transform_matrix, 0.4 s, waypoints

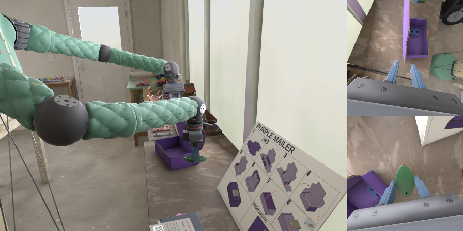R 884 -85 101, 1 0 -100, -2 -100 0, 47. L 830 312 218, 7 -50 -87, -99 -15 1, 31. Base. Camera 778 -1000 560, 3 96 -29, 100 -4 -4
right matrix: 1.000 -0.018 0.009 0.884 -0.018 -1.000 0.001 -0.085 0.009 -0.001 -1.000 0.101; gripper: 0.047
left matrix: 0.140 -0.988 0.067 0.830 -0.854 -0.155 -0.497 0.312 0.501 0.012 -0.865 0.218; gripper: 0.031
base: 0.000 0.000 0.000

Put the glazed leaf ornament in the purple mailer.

right matrix: 0.936 0.352 -0.001 0.827 0.352 -0.936 0.001 0.072 -0.001 -0.001 -1.000 0.110; gripper: 0.037
left matrix: 0.141 -0.988 0.066 0.831 -0.854 -0.155 -0.497 0.313 0.501 0.014 -0.865 0.216
base: 0.000 0.000 -0.001
